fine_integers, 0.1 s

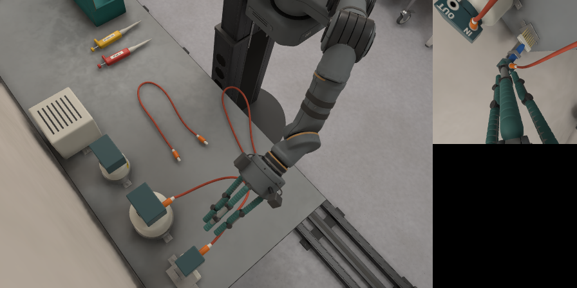R 423 -616 222, 3 -89 -45, -2 45 -89, 32. Base. Camera 533 -759 1064, -29 31 -91, 63 77 6
42303,-61608,22150,-506,26665,-16346,3206,0,0,0

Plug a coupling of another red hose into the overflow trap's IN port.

37751,-60081,22750,-2117,26017,-16101,3207,-3,5,-1
